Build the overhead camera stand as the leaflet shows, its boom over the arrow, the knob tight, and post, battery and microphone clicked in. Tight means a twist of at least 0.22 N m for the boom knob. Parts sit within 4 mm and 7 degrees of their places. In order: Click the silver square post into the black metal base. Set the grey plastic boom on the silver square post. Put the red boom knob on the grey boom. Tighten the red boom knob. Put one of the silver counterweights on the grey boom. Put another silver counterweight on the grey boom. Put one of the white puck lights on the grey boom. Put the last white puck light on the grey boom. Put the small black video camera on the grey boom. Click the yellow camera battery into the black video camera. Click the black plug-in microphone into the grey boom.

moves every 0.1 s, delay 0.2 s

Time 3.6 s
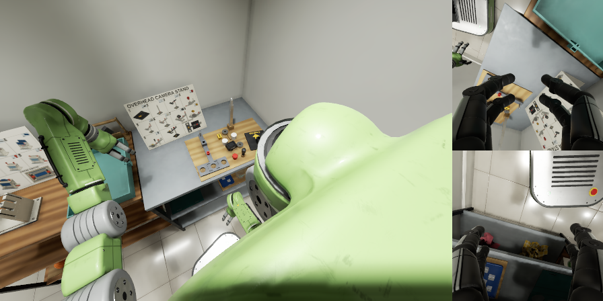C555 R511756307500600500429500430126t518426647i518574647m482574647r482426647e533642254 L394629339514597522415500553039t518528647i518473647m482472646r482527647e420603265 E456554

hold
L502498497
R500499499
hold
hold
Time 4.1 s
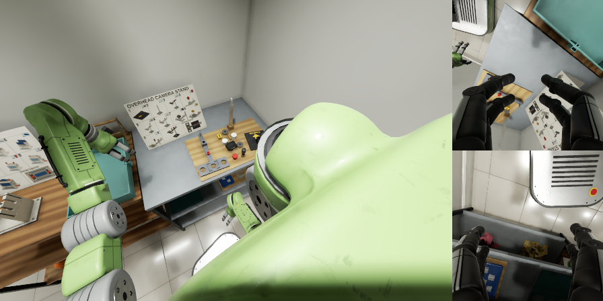C555 R511756307500600500429500430126t518426647i518574647m482574647r482426647e533642254 L394629338514597522415500553039t518528647i518473647m482472646r482527647e420603265 E456554

hold
B502498497
B506491487
B512481473
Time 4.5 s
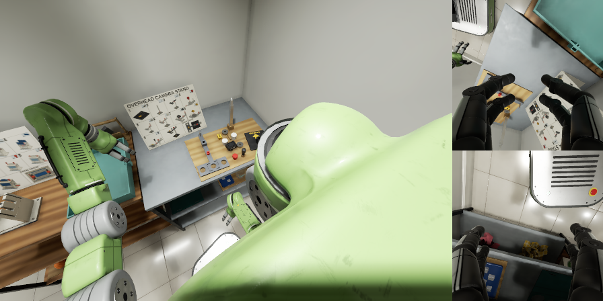C555 R511756307500600500429500430126t518426647i518574647m482574647r482426647e533641254 L394629338514597522415500553039t518528647i518473647m482472646r482527647e420603265 E456554

B518471460
B524462448
L503502507499500500500 B528454438
B531449430
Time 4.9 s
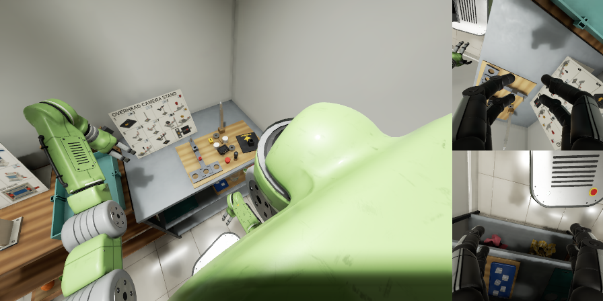C554 R511755309500600500429500430126t518426647i518574647m482574647r482426647e533642256 L395628339514596523415500553039t518528647i518473647m482472646r482527647e420603264 E456554

B532446426
B533445424
R502499497 B532446425
B530449430
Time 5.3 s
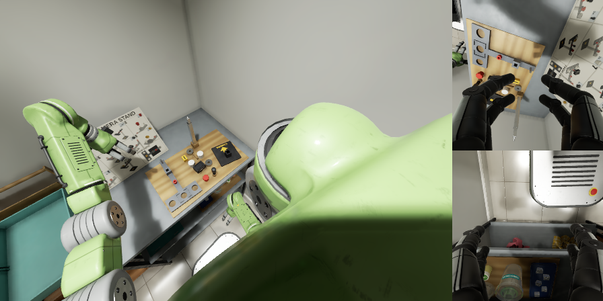C555 R511756307500600500429500430126t518426647i518574647m482574647r482426647e533641251 L395629338514597522415501553039t518528647i518473647m482472646r482527647e419603258 E456554

B527454437
B524462447
B519471459
B513480472
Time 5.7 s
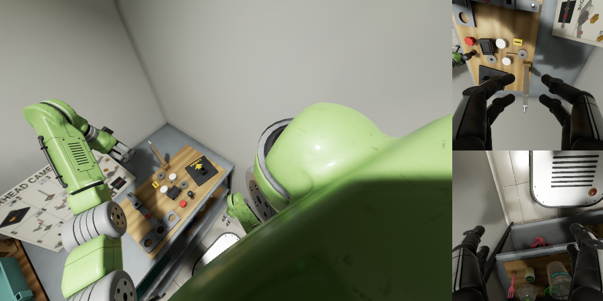C555 R511756306500600499429499430126t518426647i518574647m482574647r482426647e532641250 L394629337514597521415500553039t518528647i518473647m482472646r482527647e419603259 E456554

B506490486
hold
hold
hold
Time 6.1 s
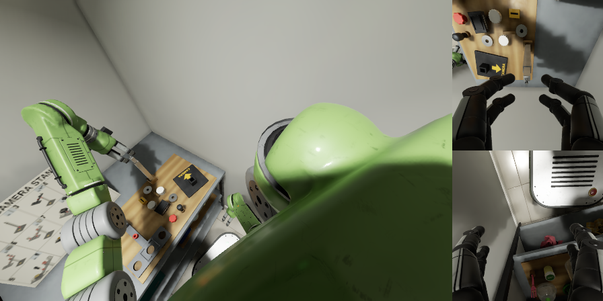C555 R510756305500600499429499430126t518426647i518574647m482574647r482426647e533641251 L394629337514597521415500553039t518528647i518473647m482472646r482527647e419603262 E456554

hold
L502500503500500500500
hold
hold
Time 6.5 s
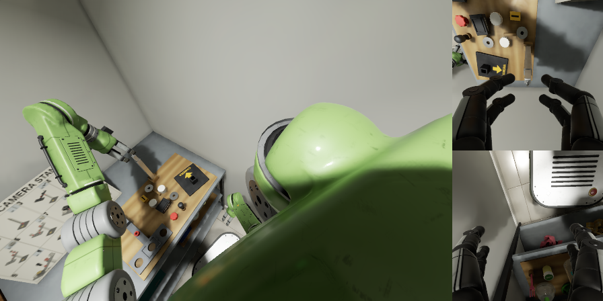C554 R511755308500600500429500430126t518426647i518574647m482574647r482426647e534642255 L394629339514597522415500553039t518528647i518473647m482472646r482527647e420603266 E456554

hold
hold
hold
E504500
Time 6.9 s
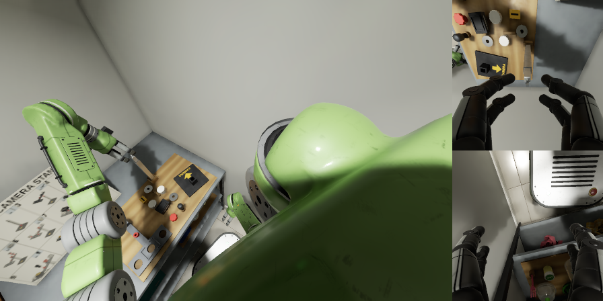C555 R511756307500600500429500430126t518426647i518574647m482574647r482426647e533641254 L394629338514597522415500553039t518528647i518473647m482472646r482527647e420603264 E456554

E524503
E555506
E588510
E609513
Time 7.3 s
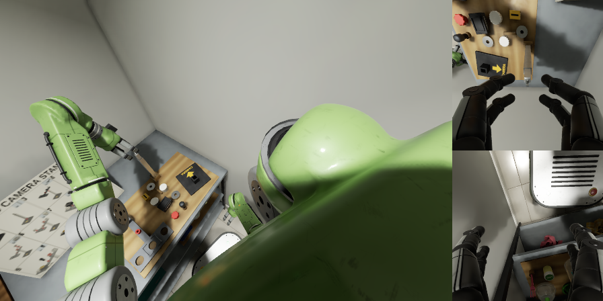C555 R514755306500600500425500434126t518426647i518574647m482574647r482426647e535641253 L400629343515597521418500557039t518528647i518473647m482472646r482527647e422603268 E458555

E612513
E595511
E563507
hold
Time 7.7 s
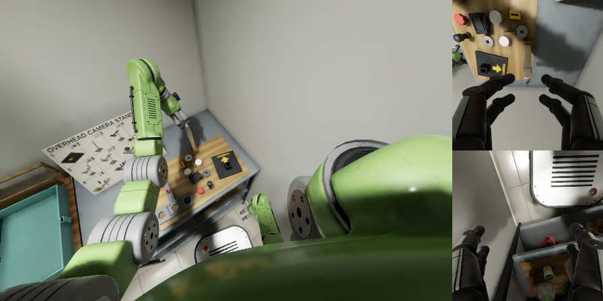C558 R545754293500600500404500471126t518426647i518574647m482574647r482426647e540640236 L456628375523597513450500587039t518528647i518473647m482472646r482527647e445602298 E483558

hold
hold
hold
hold
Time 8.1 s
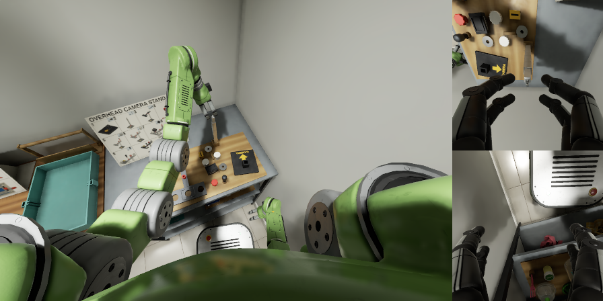C559 R554754285500600500401500487126t518426647i518574647m482574647r482426647e540640229 L479627380524597509464500593039t518528647i518473647m482472646r482527647e456602306 E492559

hold
L505507501t500498500i500503500m500502500r500497500
L511516503t500495500i500505500m500505500r500495500
L514523504500501500500t500495500
L514527504t500499500i500501500m500501500r500499500
L510531502t500495499i500508498m500507499r500492498
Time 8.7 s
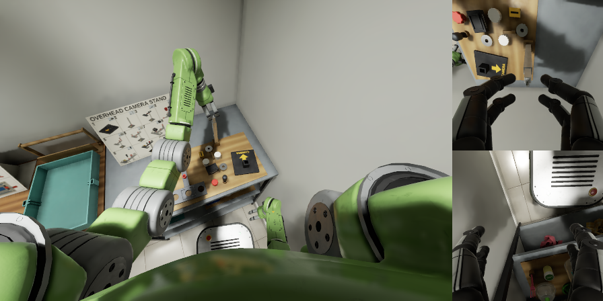C559 R554754285500600500401500487126t518426647i518574647m482574647r482426647e540640229 L482631381524597509465500594035t518526647i518475647m482473646r482525647e457603306 E493559

L503530500t500499500i500501500m500502500r500499500
L499525499
L499517498
L499509498
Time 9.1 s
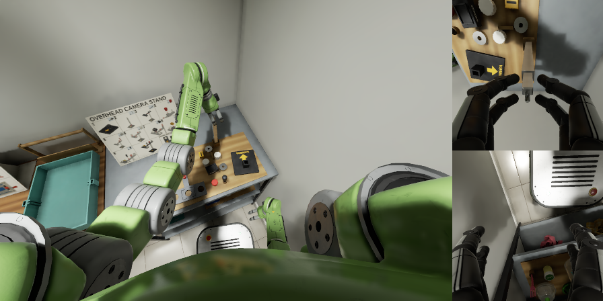C559 R554754285500600500401500487126t518426647i518574647m482574647r482426647e540640229 L486644382524597508466501594025t518521646i518480646m482479646r482520646e459608305 E493559

Li500499500r500501500
hold
hold
Lt500495500i500505500m500504500r500495500
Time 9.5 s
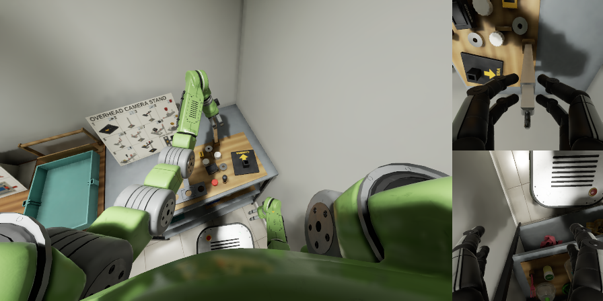C559 R554754285500600500401500487126t518426647i518574647m482574647r482426647e540640229 L486649382524597509465500594028t518522647i518478647m482478646r482522647e459610304 E493559

L499499499500501500500
Lt500495500i500505500m500504500r500495500
L500499499500500500500t500495500i500506500m500504500r500494500
Lt500495500i500506500m500504500r500494500
Lt500500499i500501500m500504501r500494500
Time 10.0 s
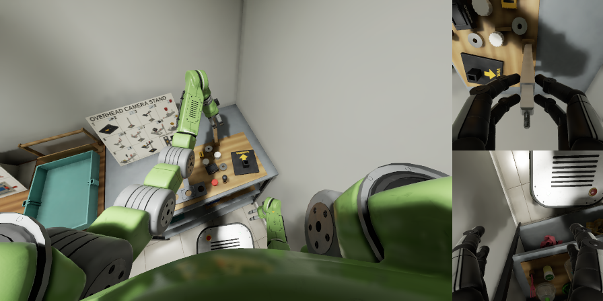C559 R554754285500600500401500487126t518426647i518574647m482574647r482426647e540640229 L486648383524597508466500594019t518517647i518482647m482482646r482518647e459610304 E493559

Lt500501499i500500499m500504500r500494499
Lm500505500r500494500
Lm500506500r500495500
Lm500505500r500495500
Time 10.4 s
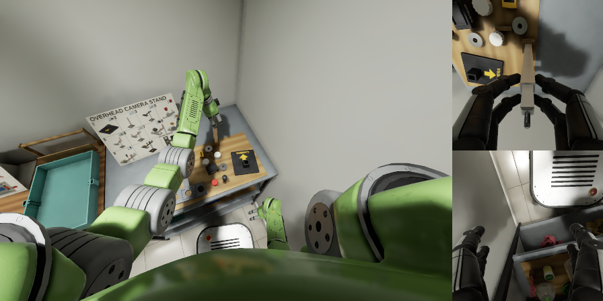C559 R554754285500600500401500487126t518426647i518574647m482574647r482426647e540640229 L486648383524597508466500594018t518517647i518483647m482486647r482511647e459610304 E493559

Lm500505500r500496500
L499499498r500499500
Lt500487495i500521492m500519490r500481490
Lt500473487i500538478m500536475r500464474
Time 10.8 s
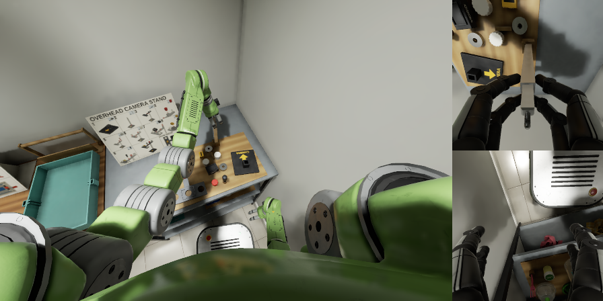C559 R554754285500600500401500487126t518426647i518574647m482574647r482426647e540640229 L486648383524597508466500594019t518517646i518482647m482492647r482506647e459610304 E493559

Lt500465479i500547465m500544461r500455460
Lt500466478
Lt500466478i500546465m500544462r500456461
Li500547465m500544463
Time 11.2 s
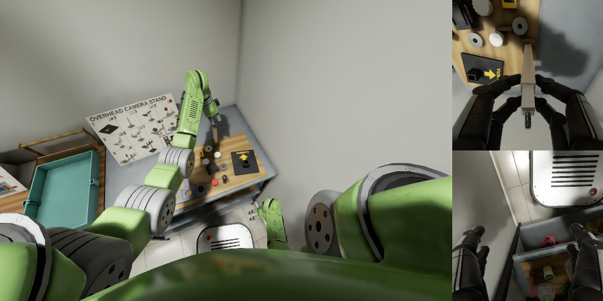C559 R554754285500600500401500487126t518426647i518574647m482574647r482426647e540640229 L486649382524597508466500594013t518515646i518486646m482495645r482504645e459610304 E493559

Lt500467479
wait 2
L500489499
L500479499
L500472498
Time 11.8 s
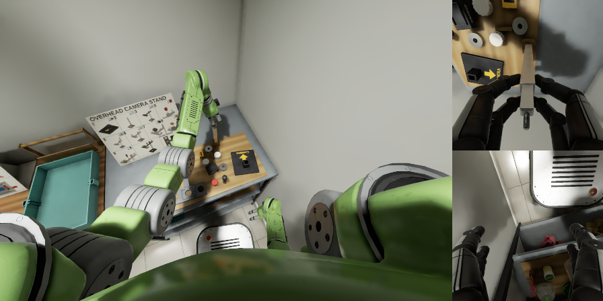C559 R554754285500600500401500487126t518426647i518574647m482574647r482426647e540640229 L486648382524597508466501594013t518514645i518485646m482495645r482504645e459610304 E493559

L503472495
L512476487500501500500
L522483477500503500500
L531489469500505500500
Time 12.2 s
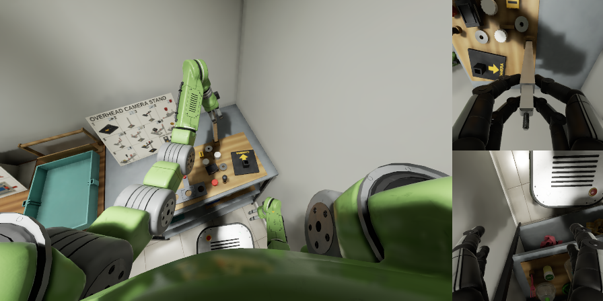C559 R554754285500600500401500487126t518426647i518574647m482574647r482426647e540640229 L488637381525597509466500594013t518514645i518485646m482495645r482504645e459606305 E493559

L537492464500506501500
Re500501501 L539495463499506501500e517501479
Re500502501 L540497463499506500500e516496477
Re500502500 L540497463499507500500e515494477
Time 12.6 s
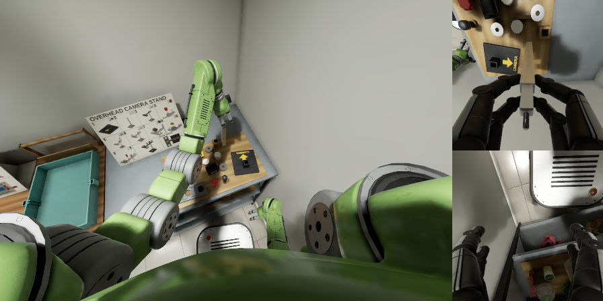C559 R554754285500600500401500487126t518426647i518574647m482574647r482426647e540640229 L501633368524597508473499596013t518514645i518485646m482495645r482504645e465609299 E493559

L539497463499507500500
Re500502500 L538496464500506499500e514495480
L536497466500505499500
L529500472500504500500
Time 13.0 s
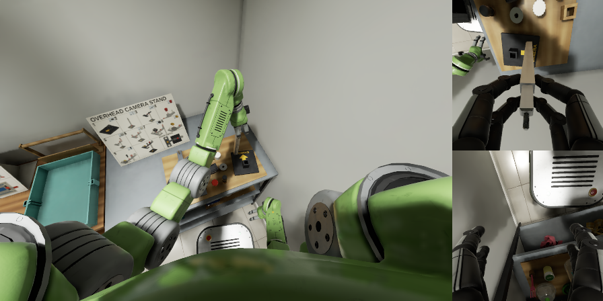C559 R554755285500600500401500487126t518426647i518574647m482574647r482426647e540641229 L516633355525597505481500598013t518514645i518485646m482495645r482504645e472609290 E493559

L521502480
L510502490
L502501496
hold
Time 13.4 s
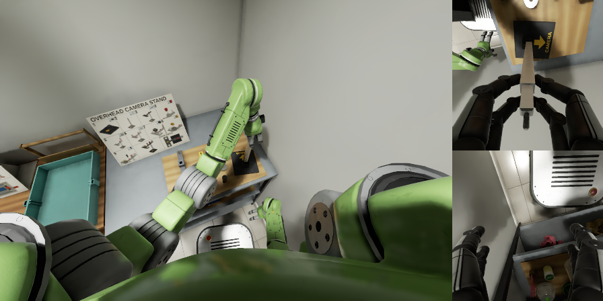C559 R554755285500600500401500487126t518426647i518574647m482574647r482426647e540642229 L529633343525597504486499599013t518514645i518485646m482495645r482504645e476609284 E493559

hold
hold
hold
L500499499499501500500
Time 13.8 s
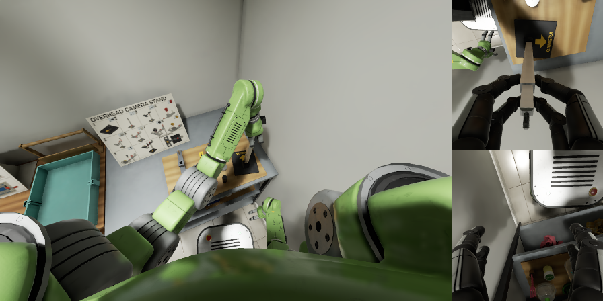C559 R554755285500600500401500487126t518426647i518574647m482574647r482426647e540642229 L530634343525597504486500599013t518514645i518485646m482495645r482504645e477609283 E493559

L499501499
L499502499499501499500
L499503499
L499502499500501500500
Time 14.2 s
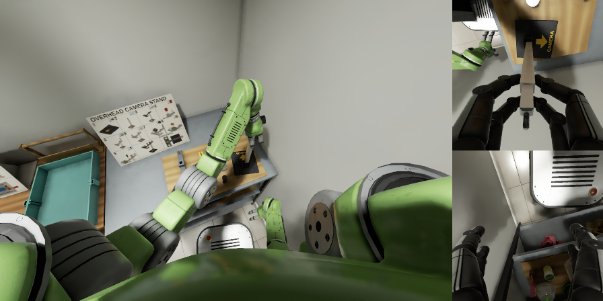C559 R554755285500600500401500487126t518426647i518574647m482574647r482426647e540642229 L530634343525597503487501599013t518514645i518485646m482495645r482504645e477609284 E493559

L499503498
L499504498
L499505498
L499505499
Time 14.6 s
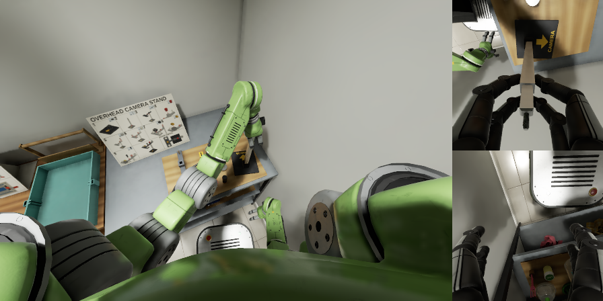C559 R554755285500600500401500487126t518426647i518574647m482574647r482426647e540642229 L530636343526597502488501599013t518514645i518485646m482495645r482504645e476610283 E493559

L499505499
L499504499
L499505498
L499505498
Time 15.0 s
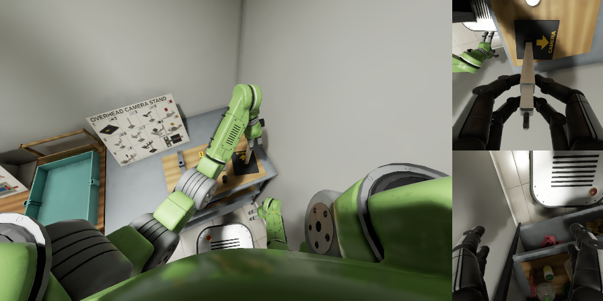C559 R554755285500600500401500487126t518426647i518574647m482574647r482426647e540642229 L530638343526597502488501599013t518514645i518485646m482495645r482504645e476611283 E493559

L499505499
L499504499
L499504499
L499505498
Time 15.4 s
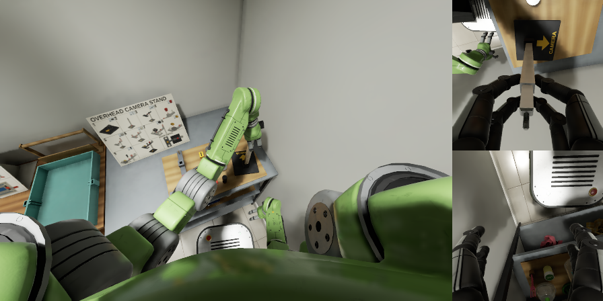C559 R554755285500600500401500487126t518426647i518574647m482574647r482426647e540642229 L530641343526597502488501599013t518514645i518485646m482495645r482504645e476613283 E493559

L499505498
L499504499
L499504499
L499504499
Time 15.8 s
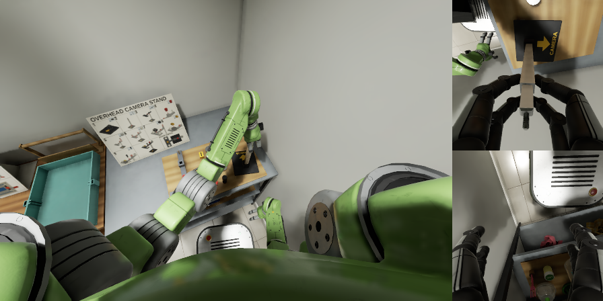C559 R554755285500600500401500487126t518426647i518574647m482574647r482426647e540642229 L530644343526597502488501599013t518514645i518485646m482495645r482504645e476614282 E493559

L499505499
L499503499
hold
hold
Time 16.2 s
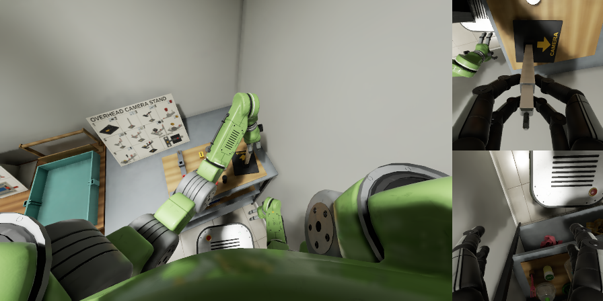C559 R554755285500600500401500487126t518426647i518574647m482574647r482426647e540642229 L530646343526597502488501599013t518514645i518485646m482495645r482504645e475616282 E493559

L499500499500497500500
L499499499500495500500
L499501499
L499504499
L499507498
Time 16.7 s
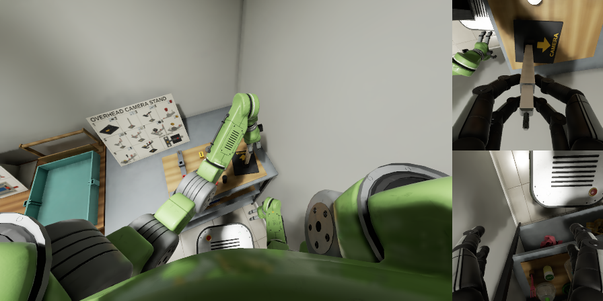C559 R554755285500600500401500487126t518426647i518574647m482574647r482426647e540642229 L530646343526597503484501599013t518514645i518485646m482495645r482504645e475616282 E493559

L499509498
L499512498
L499514499499499500500
hold
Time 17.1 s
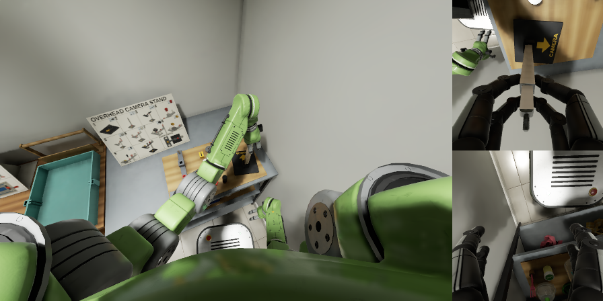C559 R554755286500600500401500487126t518426647i518574647m482574647r482426647e540642230 L530646344526597504484501599012t518514645i518485646m482495645r482504645e475617282 E493559

L500513498
hold
hold
L499509498t500474486i500538477m500536474r500464473
L499505498t500491496i500515495m500514493r500486493
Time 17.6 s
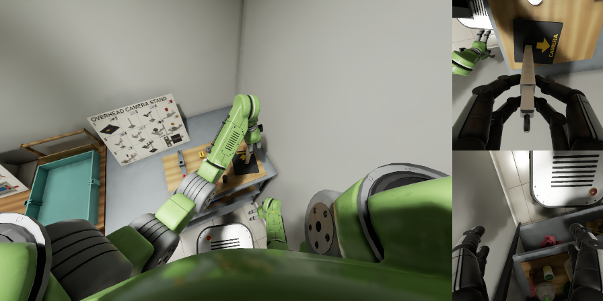C559 R554755286500600500401500487126t518426647i518574647m482574647r482426647e540642230 L530647344525597504483500599012t518514645i518486645m482495645r482504645e476617283 E493559

L499501499t500501500i500500501m500500501r500500501
L499498499i500499500m500499500r500501500
Lt500501500i500498500m500499500r500501500
L499498498t500501500m500499499r500501499
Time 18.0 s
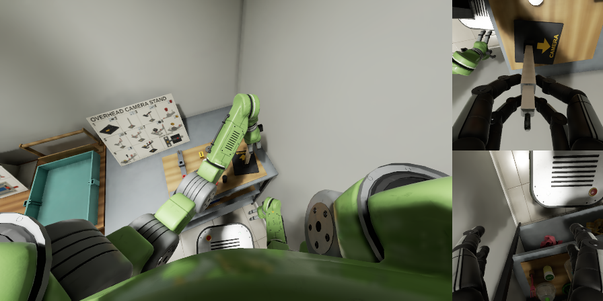C559 R554755285500600500401500487126t518426647i518574647m482574647r482426647e540642229 L530646343525597503483501598016t518517645i518484646m482493646r482505647e476616282 E493559

Lt500505500i500495500m500494499r500506499
Lt500508501i500494500m500488500r500513500
Li500495501r500514501
Lt500502501i500499501m500492501r500510501
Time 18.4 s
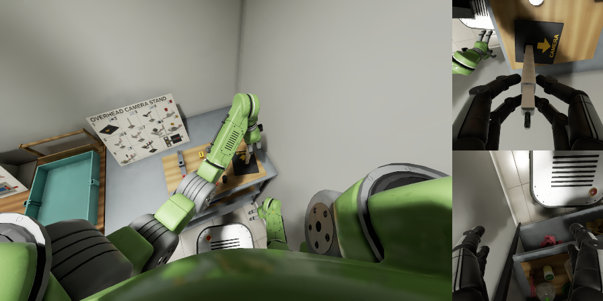C559 R554755285500600500401500487126t518426647i518574647m482574647r482426647e540642229 L530646343525597503483502599023t518520645i518481646m482489645r482509646e475616282 E493559

Lt500498500
Lt500497500i500501500m500498500r500502500
L499500499
L498500500m500499500
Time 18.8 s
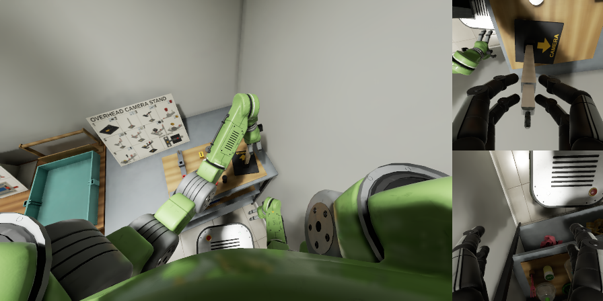C559 R554755285500600500401500487126t518426647i518574647m482574647r482426647e540642229 L530646343526597503483502599028t518523646i518478647m482480646r482521647e475616282 E493559

hold
hold
hold
L499490498t500506500i500494500m500493500r500506500
L499480498t500511500i500488500m500488500r500512500
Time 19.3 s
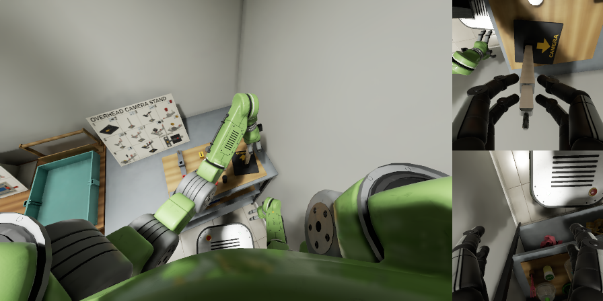C559 R554755285500600500401500487126t518426647i518574647m482574647r482426647e540642229 L529646343526597503483502599027t518522646i518479647m482479646r482521647e475616282 E493559

L500471498t500511500i500488500m500488500r500512500
L499468499
L496474498
L491487496
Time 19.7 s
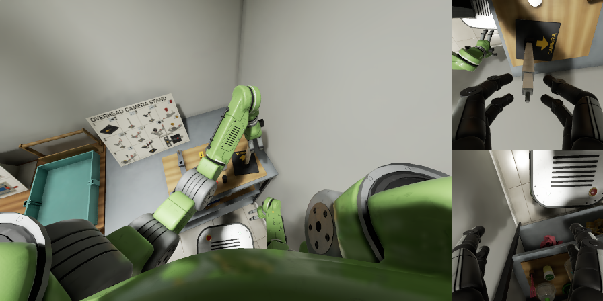C559 R554755285500600500401500487126t518426647i518574647m482574647r482426647e540642229 L529637343526597503483501599048t518532646i518468647m482468646r482532647e476612283 E493559

Re500500499 L481504494e487501491
L470518492
L462527490500502500500
L460529490500504501500
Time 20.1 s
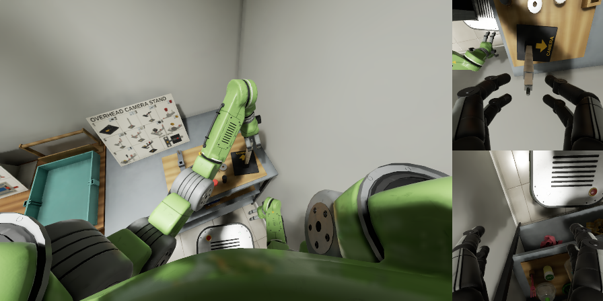C559 R553755285500600500401500487126t518426647i518574647m482574647r482426647e540642229 L524634342526597503483501599052t518534646i518466647m482466646r482534647e474609282 E493559

L458529491502511502500
L458528491503519504500
L458527491504525506500
L457526492504528506500
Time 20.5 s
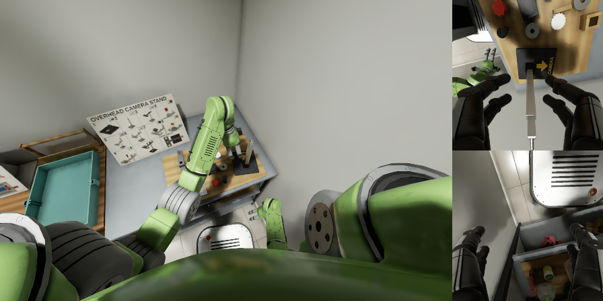C559 R554755285500600500401500487126t518426647i518574647m482574647r482426647e540642229 L507647338525597502494499600052t518534646i518466647m482466646r482534647e464617274 E493559

L455524493504529506500
L455522493503530506500
L454520493503530506500
L453519494502530505500
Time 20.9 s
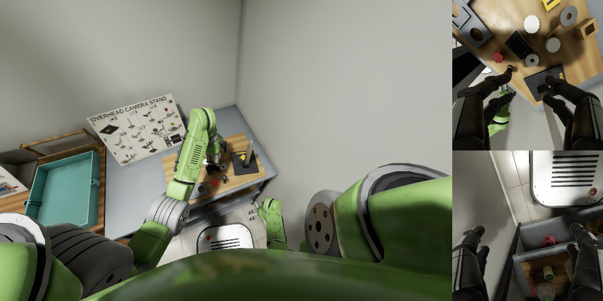C559 R554755285500600500401500487126t518426647i518574647m482574647r482426647e540642229 L488658336517599500535494593052t518534646i518466647m482466646r482534647e456620266 E493559

L453519494502530505500
L453518495501530505500
L453518495500530505500
L453518495500529505500
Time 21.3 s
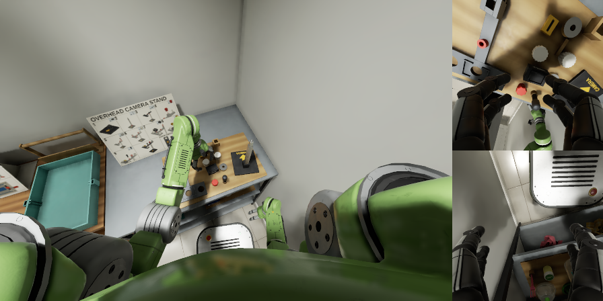C559 R554755285500600500401500487126t518426647i518574647m482574647r482426647e540642229 L468666333510599497572495569052t518534646i518466647m482466646r482534647e451619261 E493559

L455521495500524504500
L459522496500517503500
L468520496500509502500
L478515497
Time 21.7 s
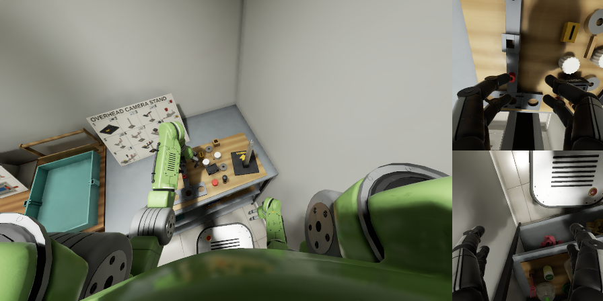C559 R554755285500600500401500487126t518426647i518574647m482574647r482426647e540642229 L448675332503600494593500537052t518534646i518466647m482466646r482534647e448619259 E493559

L489509498
hold
hold
hold
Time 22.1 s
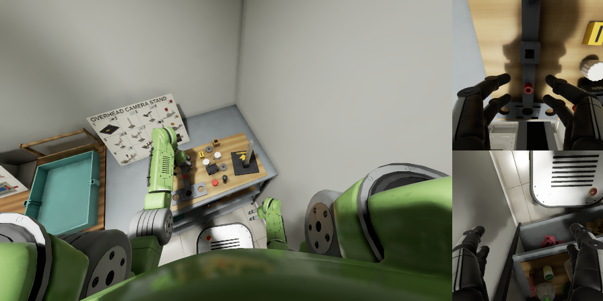C559 R554755285500600500401500487126t518426647i518574647m482574647r482426647e540642229 L440681331501600494595501532052t518534646i518466647m482466646r482534647e446621258 E493559

hold
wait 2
L501500499
hold
hold
